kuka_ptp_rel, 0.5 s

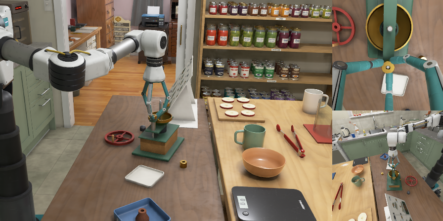R joints 75 31 -74 93 77 -99 111, 627 -126 177, 0 0 -100, 61 -79 0, 19, tips 0 -15 197, 15 3 198, -13 12 198. Torso joints 475. Base. Camera 564 -1395 700, 8 93 -37, 100 -8 3

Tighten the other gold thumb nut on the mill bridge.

PTP_REL {A1 0.05, A2 -0.08, A3 -0.04, A4 -0.14, A5 0.12, A6 -0.02, A7 -1.06}
GRIP(25.4)
SET_thumb({thumb_x -1.0, thumb_y -23.2, thumb_z 8.2})
SET_index({index_x 37.1, index_y 2.5, index_z 14.2})
SET_middle({middle_x -24.9, middle_y 26.6, middle_z 13.3})
SET_base({forward 0.1, left -0.4, turn_left -0.02})
